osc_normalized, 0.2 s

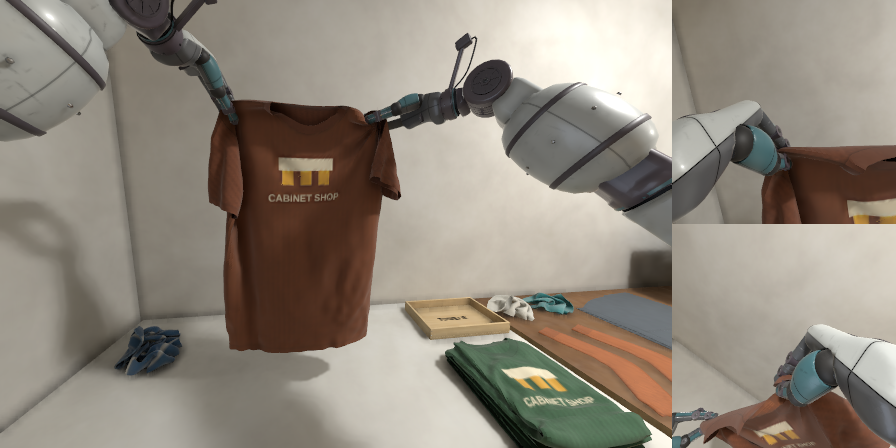R 852 -186 744, 17 96 -21, 99 -17 4, 0, tips 20 46 153, 31 61 154, 5 59 153. L 852 151 744, 57 -35 -74, -82 -24 -52, 0, tips 21 -51 154, 31 -66 156, 6 -64 154. Base. Head -8 8. Camera 252 -13 563, 98 -14 -14, -14 -99 0

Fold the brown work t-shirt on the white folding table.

[0.000, 0.000, 0.000, 0.000, 0.000, 0.000, 1.00, 0.000, 0.000, 0.000, 0.000, 0.000, 0.000, 0.000, 0.000, 0.000, 0.000, 0.000, 0.000, 0.000, 0.000, 0.000, 1.00, 0.000, 0.000, 0.000, 0.000, 0.000, 0.000, 0.000, 0.000, 0.000, 0.000, 0.000, 0.000, 0.000, 0.000]
